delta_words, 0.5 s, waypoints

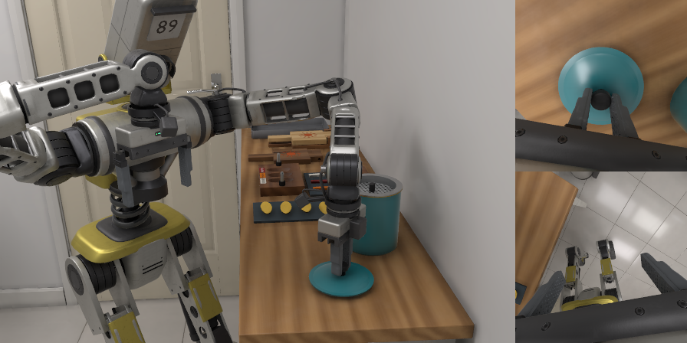R -186 351 838, 0 100 0, -72 0 -70, 110. L 152 564 917, 0 100 0, 61 0 79, 27. Base. Camera 603, -1 36 93, 100 3 0

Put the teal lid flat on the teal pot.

R right 0 L up 72 close 10 B500500500
